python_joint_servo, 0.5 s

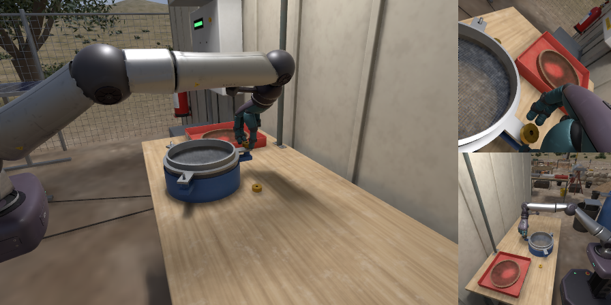R joints 34 64 45 37 -2 90 -93, 665 -121 903, 0 0 -100, 12 99 0, 34, tips 15 22 124, 24 71 126, 7 72 125, -10 40 66, -21 39 60. Torso joints 556. Base. Camera 243 -674 1162, 50 77 -39, 83 -56 -4
arm.servo_j([0.600, 1.119, 0.778, 0.645, -0.039, 1.571, -1.627])
arm.gripper.move(0.034)
arm.move_thumb(0.015, 0.022, 0.124)
arm.move_index(0.024, 0.071, 0.126)
arm.move_middle(0.007, 0.072, 0.125)
arm.move_ring(-0.010, 0.040, 0.066)
arm.move_little(-0.021, 0.039, 0.060)
torso.move(0.556)
base.move(0.000, 0.000, 0.000)

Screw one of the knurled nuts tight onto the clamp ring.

arm.servo_j([0.600, 1.119, 0.777, 0.644, -0.038, 1.572, -1.626])
arm.gripper.move(0.021)
arm.move_thumb(0.015, 0.027, 0.124)
arm.move_index(0.024, 0.061, 0.125)
arm.move_middle(0.007, 0.064, 0.125)
arm.move_little(-0.021, 0.039, 0.059)
